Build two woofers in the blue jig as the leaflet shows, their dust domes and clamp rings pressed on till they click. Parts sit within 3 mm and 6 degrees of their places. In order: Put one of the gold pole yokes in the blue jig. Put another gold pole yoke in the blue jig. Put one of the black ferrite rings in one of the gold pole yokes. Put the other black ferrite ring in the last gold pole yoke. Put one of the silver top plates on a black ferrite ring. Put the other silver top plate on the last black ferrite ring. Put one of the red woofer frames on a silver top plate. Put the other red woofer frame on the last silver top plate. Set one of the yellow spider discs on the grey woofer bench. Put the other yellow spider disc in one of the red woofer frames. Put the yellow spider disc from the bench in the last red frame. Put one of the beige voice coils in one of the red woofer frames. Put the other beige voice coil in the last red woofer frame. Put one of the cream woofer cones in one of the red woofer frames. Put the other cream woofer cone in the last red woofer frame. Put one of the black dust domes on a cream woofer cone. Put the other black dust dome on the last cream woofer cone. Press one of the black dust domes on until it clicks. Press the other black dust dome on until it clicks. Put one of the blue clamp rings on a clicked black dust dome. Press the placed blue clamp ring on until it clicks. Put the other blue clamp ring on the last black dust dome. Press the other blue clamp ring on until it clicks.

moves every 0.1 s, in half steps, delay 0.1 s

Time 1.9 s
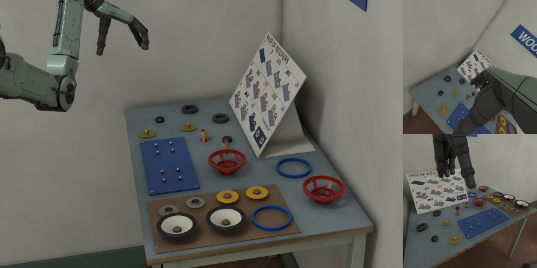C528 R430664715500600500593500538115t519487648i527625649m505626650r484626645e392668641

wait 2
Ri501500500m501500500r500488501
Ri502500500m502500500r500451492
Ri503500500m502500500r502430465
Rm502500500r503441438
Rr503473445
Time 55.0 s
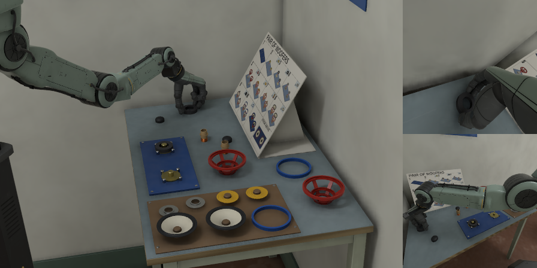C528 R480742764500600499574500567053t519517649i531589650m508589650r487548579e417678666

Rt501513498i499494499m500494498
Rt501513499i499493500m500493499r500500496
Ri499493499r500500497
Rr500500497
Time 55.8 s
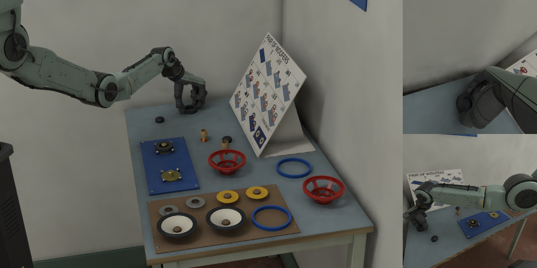C528 R480742764500600499574500567051t519519649i531588650m508588650r487549571e417678666

R499464497t500514498r500501497
R500440493
R498438477500502500500
R494458451500508500500i500494499r500502499
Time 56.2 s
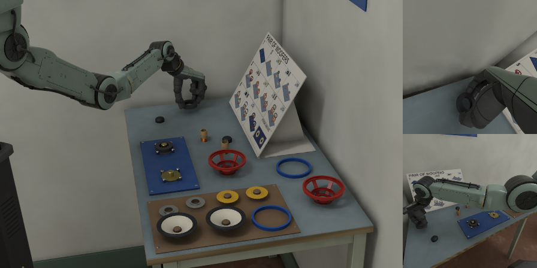C528 R479731761500600500574500567051t519519649i531588650m508588650r487550568e417681664

R491480430500512500500
R491492415499512502500
R490496402499514502500
R492498396499514502500
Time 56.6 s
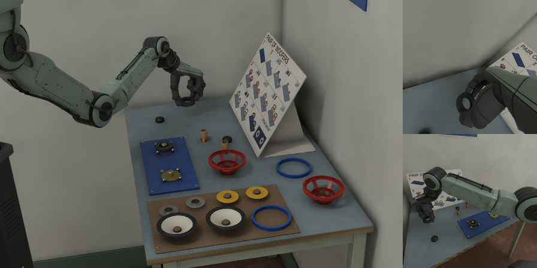C528 R478728746500600501580500561050t519519649i531588650m508588650r486552567e412694651

R490498395497514501500
R489498397497514501500
R489498397497516501500
R489498397497516501500
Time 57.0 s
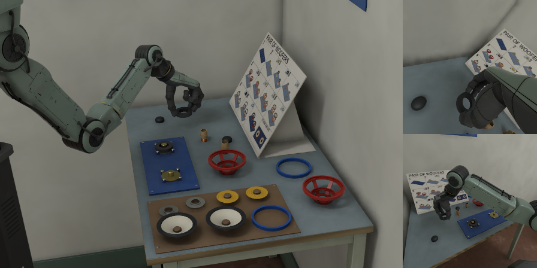C528 R475727724500600501586499552050t519519649i531588650m508588650r486552567e405705637

R490498395499514502500
R490498395499514502500t502513498i499494499
R490498395497516501500
R491498398497516501500
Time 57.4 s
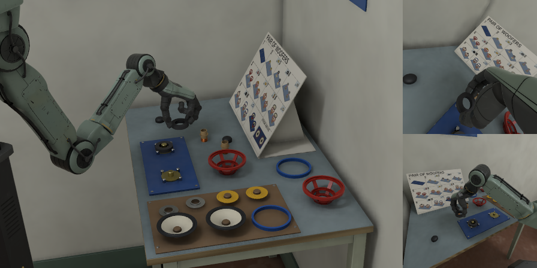C528 R473726701500600501591499542051t519519649i531588650m508588650r486552567e399711623

R491498398497514501500
R489498397497514501500
R489498397497514501500
R489498397497514501500
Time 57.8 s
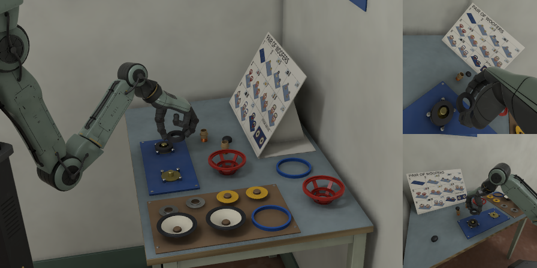C528 R470726678500600501595499531051t519519648i531588650m508588650r486552567e391715611

R490498395499516502500
R491498398499516502500
R490500402497514501500
R493514431497510501500
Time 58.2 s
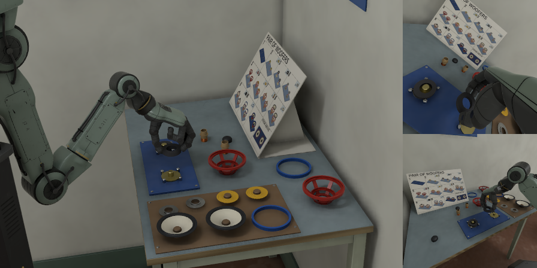C528 R468725653500600501598500520051t519519648i531588650m508588650r486552567e383717600

R497530465
R499530487497502501500
R501520496
R500510500
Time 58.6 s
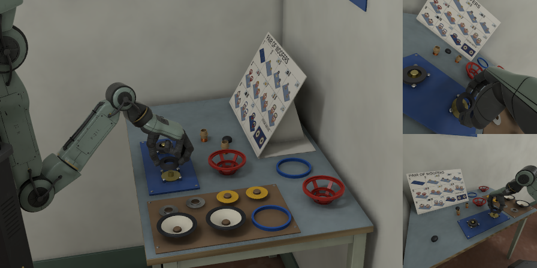C528 R467730649500600500598500517051t519519648i531588650m508588650r486552567e378718597

hold
hold
hold
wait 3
R503512499498500499500
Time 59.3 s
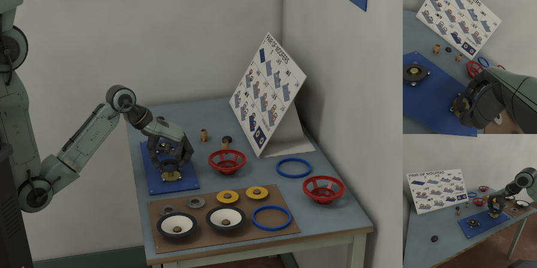C528 R467731649500600500598500517051t519519648i531588650m508588650r486552567e378718597

R506522499497500498500
R504522498
R501516498
R498514499
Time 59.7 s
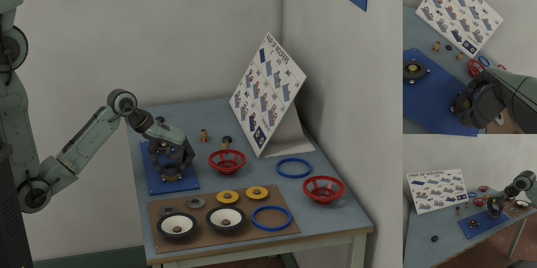C528 R468736648500600498599500517051t519519648i531588650m508588650r486552567e376718595

R500512500
R500514500
R500512500
R500506500
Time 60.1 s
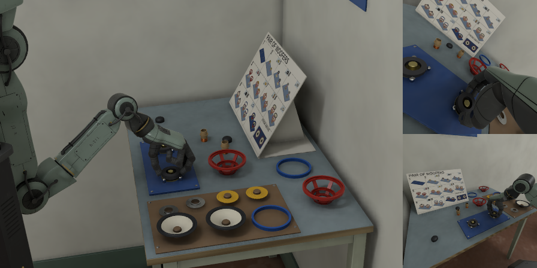C528 R468739648500600498598500517051t519519648i531588650m508588650r486552567e375718595

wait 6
R500504500t500507500i499497500m500497499
Rt501500500i500499500m500499500
Rt500499500i500501500m500501500
hold
Rt500500499i500501500m500502500
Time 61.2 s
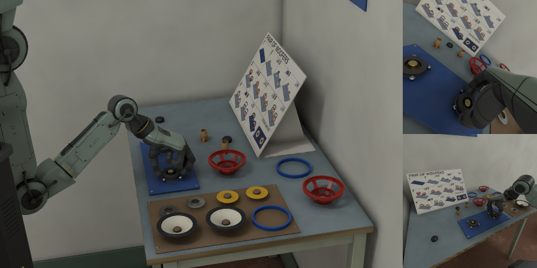C528 R468739648501600498598500517054t520517648i531589650m508589650r486552567e375718595

Rt500499500i500502500
Rt500495500i500506500m500505500r500500501
Ri500508500m500507500r500498505
Rt500498500i500506500r500499506
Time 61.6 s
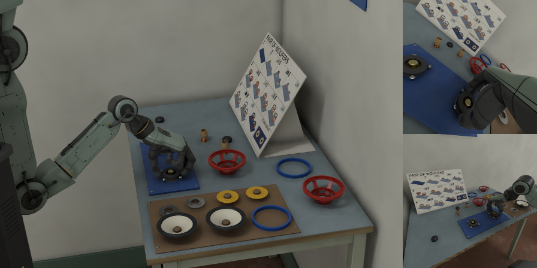C528 R468739648501600498598500517060t519514648i531593650m508593650r486552568e375718594

Rt500501500r500499506
Rt500502500r500499506
Rr500498505
Rr500498504
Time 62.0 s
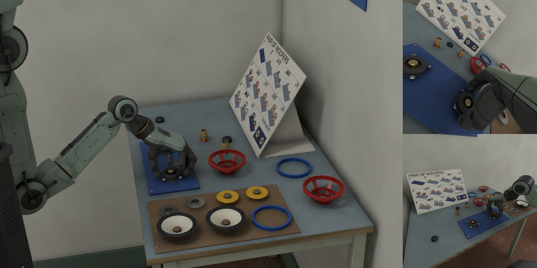C528 R468739648501600498598500517064t519514648i531597650m509597650r487549577e375718594

Rr500499503
hold
R500486500
R500462500
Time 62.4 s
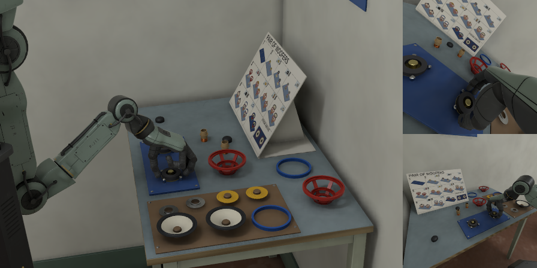C528 R468739648501600498599500517064t519514648i531597650m509597650r487548580e375718595

R500448500
R500450500499500502500
R500464500
R500484500
